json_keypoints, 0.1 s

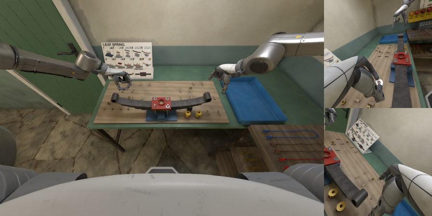R 570 -296 277, 0 0 -100, 94 34 0, 69, tips 9 -7 133, 16 109 135, 7 47 81, -11 43 71. L 616 223 204, -28 -24 -93, -58 81 -3, 7, tips 17 -35 123, 18 -67 124, 7 -48 69, -11 -46 61. Base. Head 0 55. Camera 128 -1 690, 57 0 -82, 0 -100 0
{"right": {"points": [569.2, -296.0, 397.3, 528.0, -311.0, 277.2, 611.3, -280.7, 277.5], "thumb": [9.2, -6.8, 133.5], "index": [15.8, 109.0, 135.2], "middle": [7.1, 47.2, 80.5], "ring": [-10.6, 43.4, 71.1]}, "left": {"points": [650.5, 251.4, 315.9, 608.6, 233.8, 204.1, 624.1, 212.2, 204.8], "thumb": [17.1, -34.9, 122.7], "index": [18.1, -67.4, 123.8], "middle": [6.8, -48.2, 68.7], "ring": [-10.8, -46.5, 60.9]}, "base": [0.0, 0.0, 0.000], "head": [-0.001, 0.959]}

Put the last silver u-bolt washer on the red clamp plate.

{"right": {"points": [569.3, -295.6, 397.3, 527.8, -310.9, 277.1, 611.8, -280.4, 277.5], "thumb": [9.4, -6.9, 133.5], "middle": [7.1, 47.2, 80.6], "ring": [-10.6, 43.0, 71.2]}, "left": {"points": [636.4, 234.3, 320.6, 598.3, 208.7, 209.3, 611.3, 193.6, 210.1], "thumb": [17.1, -42.9, 119.5], "index": [19.1, -59.5, 120.8], "middle": [6.8, -49.1, 67.9], "ring": [-10.8, -46.3, 61.4]}, "base": [0.0, 0.1, 0.000]}
